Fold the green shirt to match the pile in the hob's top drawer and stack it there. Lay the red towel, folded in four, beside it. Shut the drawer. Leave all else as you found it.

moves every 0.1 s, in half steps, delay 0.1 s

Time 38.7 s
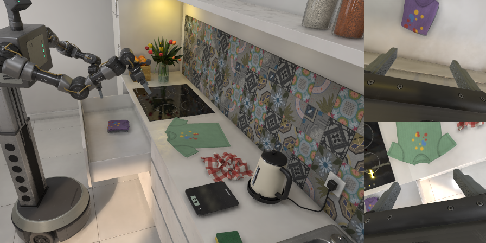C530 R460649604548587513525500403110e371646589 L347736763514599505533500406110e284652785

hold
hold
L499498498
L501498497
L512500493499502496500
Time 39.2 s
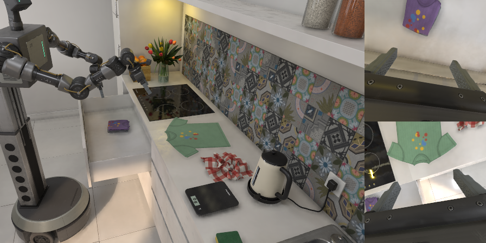C530 R460649604548587513525500403110e371645589 L348736765513599505534500406110e285652785

L534502483500506489500
L561502469501510480500
L590500454503514473500e514548469
L615492443505516466500e520562456
L635480433509516460500e528572443
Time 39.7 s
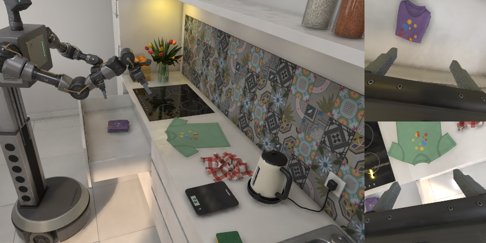C530 R460649604548587513525500403110e371645589 L358736760524597504528497404110e287657782

L650468426514514457500e536578431
L653454422516510458500e545580419
L648440422518506463500e551580407
L638430423519502470500e557576394
L621426423519498476500e561570384
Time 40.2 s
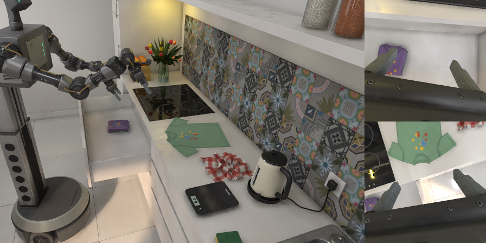C530 R460649604548587513525500403110e371645589 L393728742554584510517501401110e297675765

L599428423516496486500e564560378
L577432420511496496500e567546375
L560438414505498507500e568532373
L541446408499500513500e566518378
L525454406494504519500e560508386
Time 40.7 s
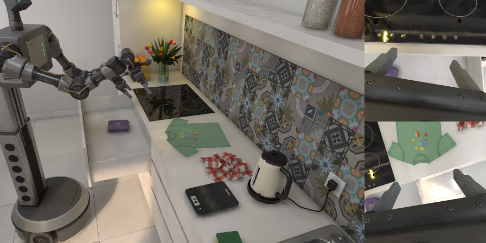C530 R461649604548587513525500403110e371645589 L416712723560578519519509402110e312689734

L512460406491508521500
L503466405488512519500
L499470417489514517500
L495478429488514515500e528490436
L496482448492510512500
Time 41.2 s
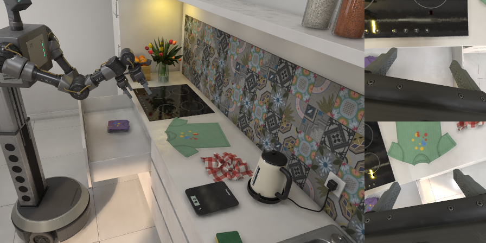C530 R461649604548587513525500403110e371645589 L419702701548587509510504401110e325689709

L495490468494506507500
L497494486
hold
hold
hold
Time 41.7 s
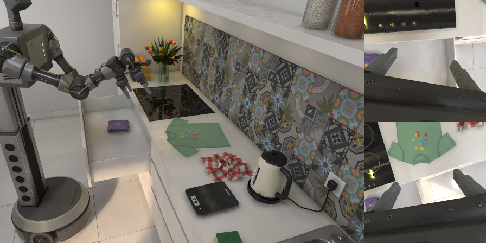C530 R461649604548587513525500403110e371645589 L419700694544590502505500400110e327688703

hold
R491520499
R479542501500502500500
R465570504500504500500
R457582505500506500500
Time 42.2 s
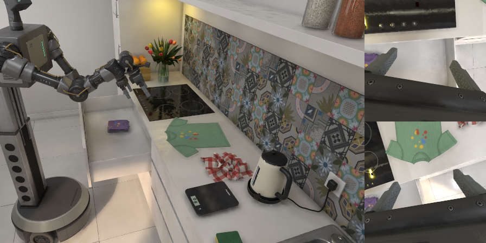C530 R458654604548587512524500403110e369649589 L419700694544590502505500400110e327688703

R449592506500508500500
R443592508500508500500
R440588511500506500500
R438586510500506500500
R434582512500506500500
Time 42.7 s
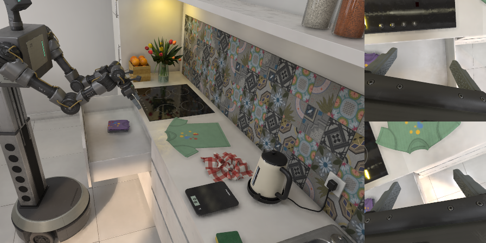C530 R445675606549586510519500402110e356668587 L419700694544590502505500400110e327688703

R431580510500506500500
R428576514500506500500
R426574512501506502500
R420570515500508504500
R416568516500508504500
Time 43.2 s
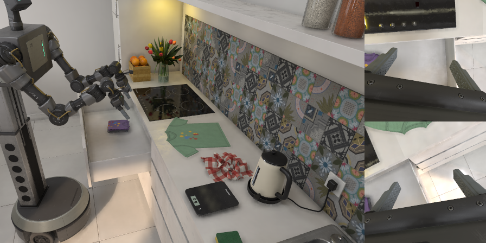C530 R428694609550587507513500401110e339684582 L419700694544590502505500400110e327688703

R415564519500508504500
R415558519500508504500
R417550518500506504500e448526468
R423542516500506504500
R439532514501504504500
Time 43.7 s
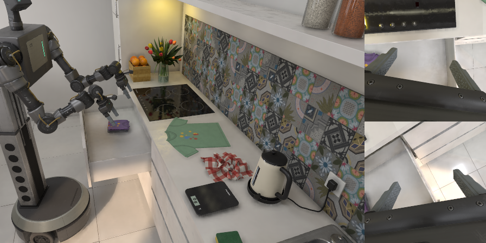C530 R408708613547588503507500400110e325692572 L419700694544590502505500400110e327688703

R455522510501504504500
R475512507
hold
hold
hold
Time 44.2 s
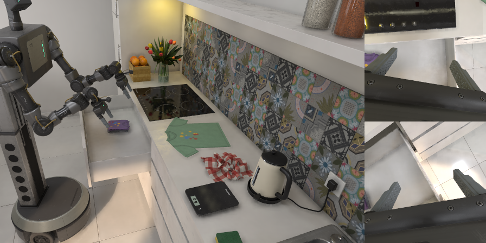C530 R400712615546589502504500400110e320694568 L419700694544590502505500400110e327688703

B500500498
B500500492
B500500483
R499500498 B500500473
R499500496 L500500496 B500500464
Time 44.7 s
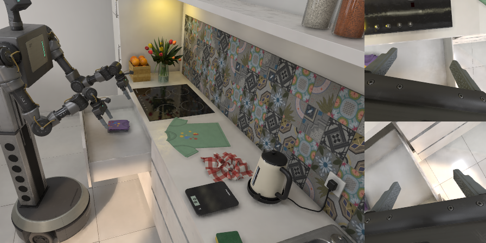C530 R399712612545589501501500400110e319694567 L420700689544590501502500400110e329688702

L500500496500502500500 B500500455
R499500496 L501498497 B500500447
L501498497 B500500440
R499500498 B500500434
B500500428
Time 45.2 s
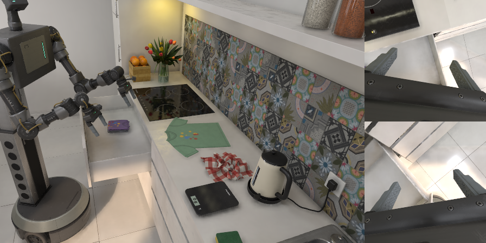C530 R392712587545589493483500401110e306694559 L427700660543590492483500401110e339688690

R499500498 B500500423
B500500419
B500500416
B500500413
L497500499 B500500413
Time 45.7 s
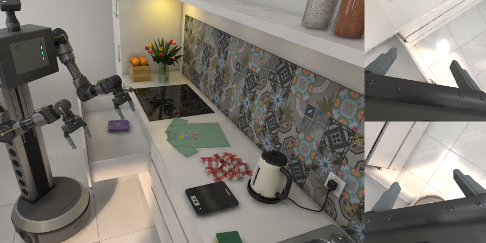C530 R373712554541589481456500410110e283695551 L428700613539590481456500410110e351688668

B500500413
B500500415
B500500417
B500500421
B500500424
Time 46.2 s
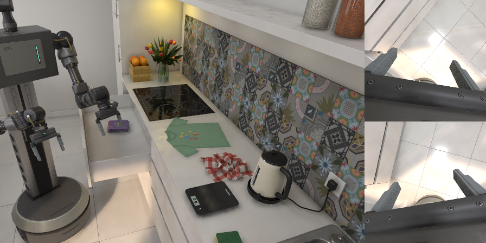C530 R343712525533589469431501427110e257695550 L413700566532590470431500428110e356688641

B500500430
B500500435
L501498502 B500500442
B500500450
L503500501 B500500459
